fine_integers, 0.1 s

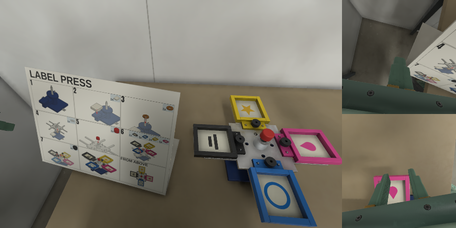R 386 -450 193, 6 -24 -97, -98 -19 -1, 36. L 390 473 147, 43 1 -90, 2 -100 -1, 0. Base. Head 4 49. Camera 167 5 492, 65 4 -76, 7 -100 0
38590,-45002,19314,22898,-19014,2962,3575,38956,47319,14701,-30543,-252,-6835,0,0,0,0,659,8568

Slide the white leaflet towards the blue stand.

34704,-49772,19238,24363,-16459,3920,3575,40911,46246,13317,-30708,1181,-6942,40,0,-1,0,654,8568
